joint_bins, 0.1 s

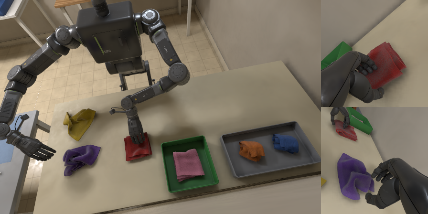R joints 55 64 -55 64 126 -64 -75, 521 -419 127, 14 21 -97, 53 81 26, 39, tips 15 20 124, 21 74 125, 4 74 125, -12 75 121, -28 77 109. L joints 74 20 -108 100 20 -76 104, 490 24 27, 17 1 -98, -98 -4 -17, 47, tips 15 -16 124, 21 -78 125, 4 -78 125, -12 -78 122, -27 -80 109. Torso joints 325. Base. Camera 824 210 910, -50 -2 -87, 14 99 -10

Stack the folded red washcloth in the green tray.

128 128 128 128 128 128 128 104 128 128 128 128 128 128 128 128 128 128 128 128 128 128 128 127 128 128 127 127 129 128 124 128 128 128 128 128 128 128 128 128 128 128 128 128 128 128 128 128 128 128
